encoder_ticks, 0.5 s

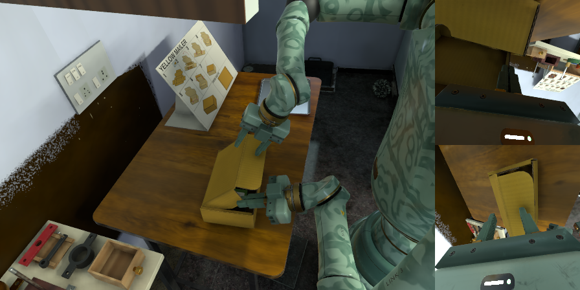R joints 97 12 -104 110 85 -96 37, 463 14 187, 47 5 -88, -88 -11 -47, 50. L joints 32 33 -80 117 -10 -106 126, 451 135 106, 95 14 -29, -15 99 -3, 2. Torso joints 319. Base. Camera 295 527 730, 32 -64 -70, -93 -33 -13
3157,2180,863,3298,3017,961,2468,50,2417,2422,1134,3380,1933,838,3482,2,319,0,0,2048

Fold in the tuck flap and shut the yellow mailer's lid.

3157,2182,863,3298,3016,962,2469,50,2413,2416,1139,3379,1936,830,3481,18,319,0,0,2048
